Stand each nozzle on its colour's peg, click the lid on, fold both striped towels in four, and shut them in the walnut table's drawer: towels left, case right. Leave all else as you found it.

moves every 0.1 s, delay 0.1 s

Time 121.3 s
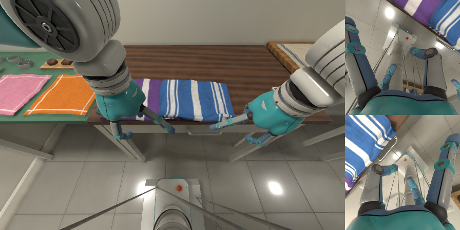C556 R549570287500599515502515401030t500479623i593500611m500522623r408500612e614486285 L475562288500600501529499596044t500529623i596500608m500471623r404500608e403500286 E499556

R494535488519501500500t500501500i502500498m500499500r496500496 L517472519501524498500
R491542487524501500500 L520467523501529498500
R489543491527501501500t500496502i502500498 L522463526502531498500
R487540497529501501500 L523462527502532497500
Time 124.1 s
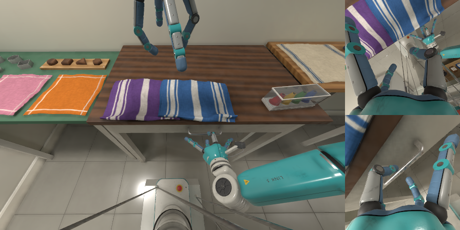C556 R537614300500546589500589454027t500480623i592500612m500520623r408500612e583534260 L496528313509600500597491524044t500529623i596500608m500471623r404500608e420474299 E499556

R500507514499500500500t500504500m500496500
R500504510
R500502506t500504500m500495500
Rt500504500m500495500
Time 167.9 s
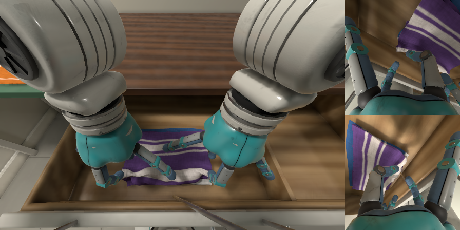C556 R520561264494597478476477406024t500481623i597500608m500519623r404500609e592499292 L475560264494597478524523594024t500519623i596500608m500481623r404500608e412486296 E499556

R500494503 L501494503
R500497501501500500500 L500497501
hold
R500499499 L500499499
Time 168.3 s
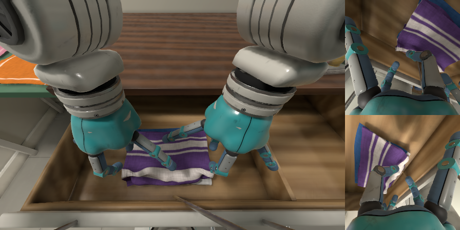C556 R520558267494597478476477406024t500481623i597500608m500519623r404500609e592497293 L475557267494597478524523594024t500519623i596500608m500481623r404500608e412483297 E499556

hold
R500497499 L500497499
R500491499e500493499 L500491499e496501496
R500483500e500483499 L500483500e494497494
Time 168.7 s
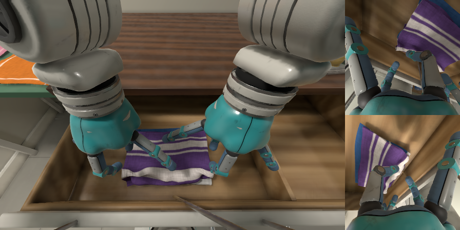C556 R520557267494597478476478405024t500481623i597500608m500519623r404500609e592497293 L475557267494597478524523594024t500519623i596500608m500481623r404500608e412483297 E499556

R500477499e499475501 L500477500e494491494
R500473499e499473502 L500473499e495488495
R500475499e499475501 L500475499e496487495
R500477499e499476500 L500477500e497486496
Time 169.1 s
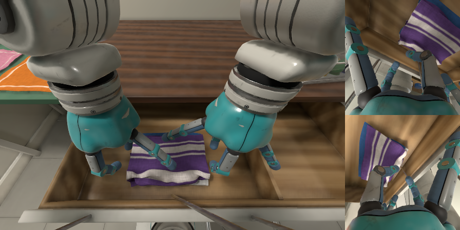C556 R520556267494597478476478405024t500481623i597500608m500519623r404500609e592496294 L475556267494597478524523594024t500519623i596500608m500481623r404500608e410489294 E499556

R500478499e499477500 L500478499e498486496
R500477500e499477500 L500477499e498485497
R500478500e499478500 L500478499e498486497
R500480499e499479500 L500480499e498487496
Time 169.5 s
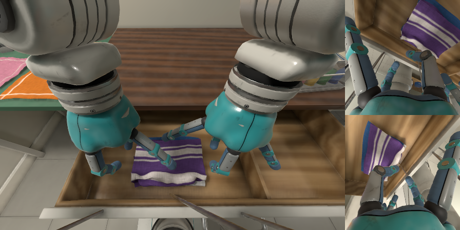C556 R520556267494597478476478405024t500481623i597500608m500519623r404500609e592495294 L475556267494597478524523594024t500519623i596500608m500481623r404500608e408492293 E499556

R500481499e499478500 L501480499e498488495
R500483499e499479499 L501483499e498489494
R500490499e499487500 L500491500e498496495
L500497499e498502497
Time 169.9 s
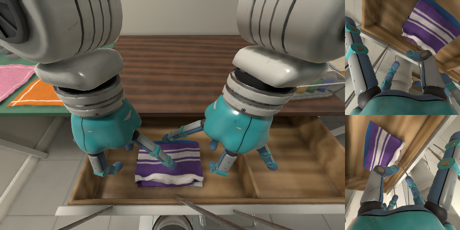C556 R520558267494597478477478405024t500481623i597500608m500519623r404500609e592495294 L475558267494597478524523594024t500519623i596500608m500481623r404500608e408495291 E499556

hold
hold
hold
R503497500501500499500t500495500m500505500
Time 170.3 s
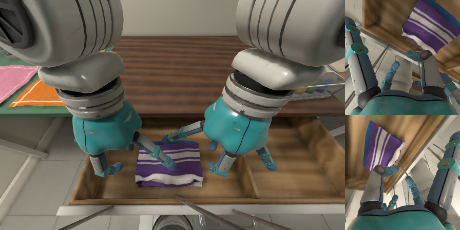C556 R520558267494597478476478405024t500481623i597500608m500519623r404500609e592494294 L475558267494597478524523594024t500519623i596500608m500481623r404500608e408496290 E499556

R508496502502500499500t500487500m500513500
R518494505506500498500t500480500m500521500
R528492508509501497500t500475500m500526500
R537490512511504497500t500474500m500528500
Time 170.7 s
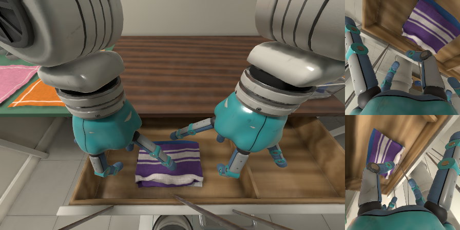C556 R525557269496599484476484404054t500466624i597500608m500533624r404500609e594492294 L475558267494597478524523594024t500519623i596500608m500481623r404500608e408496290 E499556

R543489516511508497500t500473499m500528499
R545489520509515496500t500476500m500527499
R544491522505522497500
R543493525502528499500
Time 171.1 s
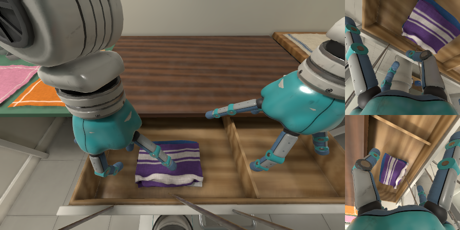C556 R543552277500600499459499409121t500433624i597500608m500567624r404500609e610483289 L475558267494597478524523594024t500519623i596500608m500481623r404500608e408496290 E499556

R542494526501532499500t500497499
R542494527500534499500m500501500
R542495527500534500500
R542496528500532500500
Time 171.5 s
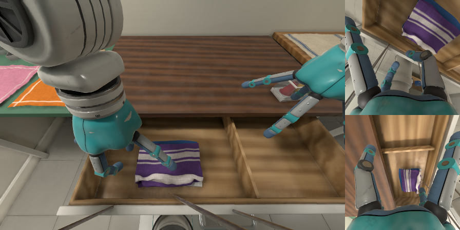C556 R561550288500600500422500438126t500428623i597500608m500573623r404500609e627475277 L475558267494597478524523594024t500519623i596500608m500481623r404500608e408496290 E499556

R543497529500530500500
R543499530500529500500
R543500531500529499500
R543501531500528499500
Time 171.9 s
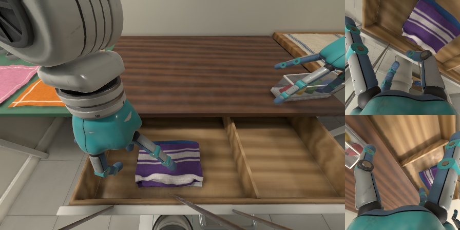C556 R580550301500600500402500479126t500428623i597500608m500573623r404500609e635469267 L475558267494597478524523594024t500519623i596500608m500481623r404500608e408496290 E499556

R544502531501527500500
R544502531501527500500
R544501531500528500500
R543501531500527500500
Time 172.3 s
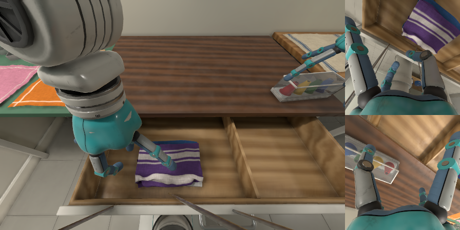C556 R599551315500600500402500520126t500428623i597500608m500573623r404500609e638467263 L475558267494597478524523594024t500519623i596500608m500481623r404500608e408496290 E499556

R541501530500526500500
R536501526500522499500e495503508
R529501520500518499500e495503508
R518500513501512499500e496502507
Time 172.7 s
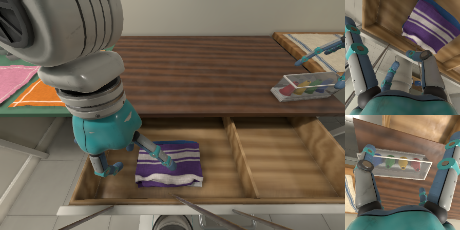C556 R615552328500600500415500553126t500428623i597500608m500573623r404500609e636469265 L475558267494597478524523594024t500519623i596500608m500481623r404500608e407496290 E499556

R509499506500506500500e498502503
R504498502500502500500
hold
hold
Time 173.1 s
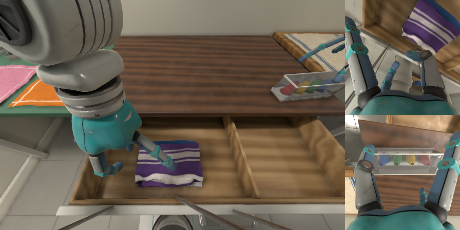C556 R620552331500600500421500561126t500428623i597500608m500573623r404500609e635469267 L475558267494597478524523594024t500519623i596500608m500481623r404500608e408496290 E499556

hold
Ri499500501r501500501
Ri493500505r506500505
Ri485500511r515500510
Ri480500512r520500512
Ri483500510r517500510
hold
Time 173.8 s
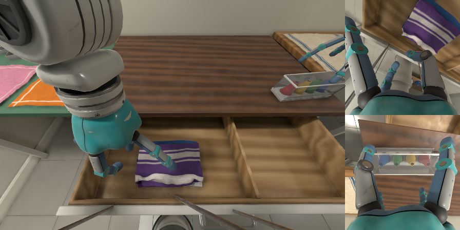C556 R619552331500600500420501561126t500428623i584500618m500573623r417500618e635469267 L475558267494597478524523594024t500519623i596500608m500481623r404500608e408496290 E499556

hold
Rr503500501
hold
R499500499t500506500i491500500m500491500r509500500
R499503499i489500500m500489500r510500500
